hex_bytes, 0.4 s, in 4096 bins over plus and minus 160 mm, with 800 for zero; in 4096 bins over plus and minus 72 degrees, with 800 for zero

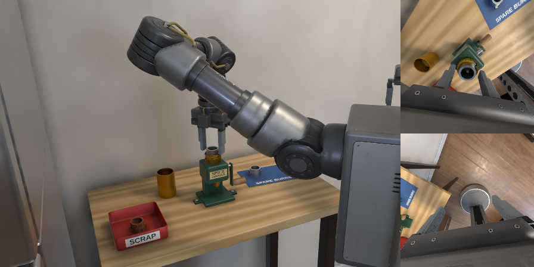R 565 323 956, 0 100 0, 91 0 -41, 110. L 12 424 1010, 0 100 0, 83 0 -56, 54. Camera 1436, -2 35 94, 100 6 0

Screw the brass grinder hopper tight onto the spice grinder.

8008008008008008000007846BC6528048036EA3A3
